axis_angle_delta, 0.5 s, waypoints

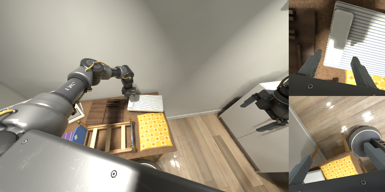R 450 -397 423, 0 0 -100, -98 -18 0, 110. L 618 283 133, 0 0 -100, 22 -98 0, 62. Base. Camera 125 19 817, 62 17 -77, 26 -97 0

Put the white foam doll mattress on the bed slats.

right position: 0.0 0.1 0.0
left position: 1.5 0.6 -6.1
base: 0.0 0.0 0.0
